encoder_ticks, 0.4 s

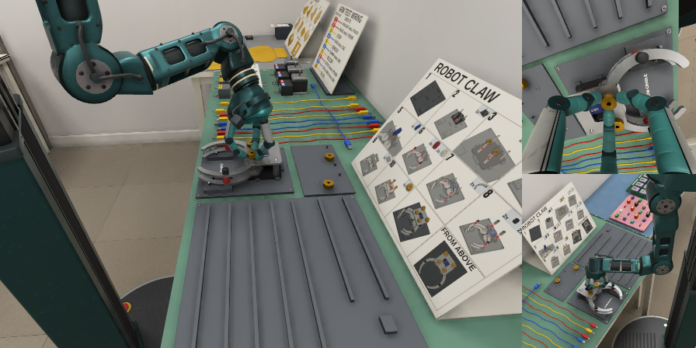R joints -6 -11 108 -40 -91 -101, 329 -47 67, 0 0 -100, -23 97 0, 24, tips 0 -21 151, 18 11 151, -16 9 150. Torso joints 811. Base. Camera 18 -581 446, 43 69 -58, 84 -54 -2
1983,1925,3282,1595,1010,901,24,0,-21,151,18,11,151,-16,9,150,811,0,0,2048

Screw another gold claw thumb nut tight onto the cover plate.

2090,1830,3357,1841,1370,324,23,0,-20,153,17,10,152,-16,9,152,811,0,0,2048
